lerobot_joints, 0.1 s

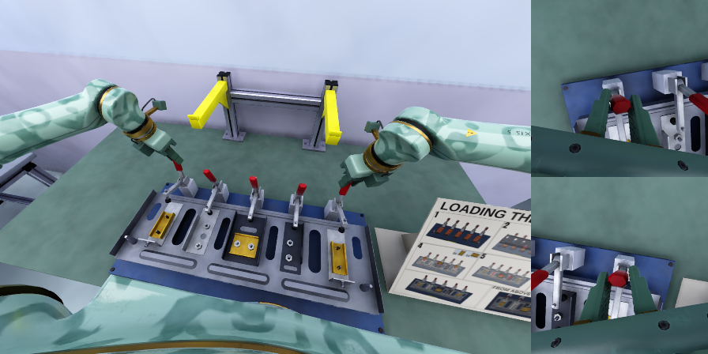R joints 100 46 -104 117 -125 81 29, 459 -163 193, 21 13 -97, 36 -93 -4, 24. L joints 73 73 -72 109 -123 88 -12, 464 358 190, 20 -15 -97, -38 -92 6, 23. Torso joints 361. Base. Head 10 52. Camera 133 14 590, 61 11 -79, 17 -98 0
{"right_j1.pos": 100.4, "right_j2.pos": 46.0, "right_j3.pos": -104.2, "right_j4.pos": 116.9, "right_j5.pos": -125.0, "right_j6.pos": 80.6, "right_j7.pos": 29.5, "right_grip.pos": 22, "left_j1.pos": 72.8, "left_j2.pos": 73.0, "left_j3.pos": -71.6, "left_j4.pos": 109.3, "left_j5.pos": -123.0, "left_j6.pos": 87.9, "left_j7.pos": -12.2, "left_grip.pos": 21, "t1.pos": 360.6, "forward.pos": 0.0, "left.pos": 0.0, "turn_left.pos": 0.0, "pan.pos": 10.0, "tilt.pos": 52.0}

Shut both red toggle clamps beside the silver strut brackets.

{"right_j1.pos": 103.2, "right_j2.pos": 43.8, "right_j3.pos": -108.4, "right_j4.pos": 124.5, "right_j5.pos": -133.3, "right_j6.pos": 86.9, "right_j7.pos": 34.8, "right_grip.pos": 0, "left_j1.pos": 72.5, "left_j2.pos": 77.0, "left_j3.pos": -73.4, "left_j4.pos": 119.2, "left_j5.pos": -131.4, "left_j6.pos": 90.1, "left_j7.pos": -7.7, "left_grip.pos": 0, "t1.pos": 360.2, "forward.pos": -0.1, "left.pos": 0.0, "turn_left.pos": 0.0, "pan.pos": 10.0, "tilt.pos": 51.9}
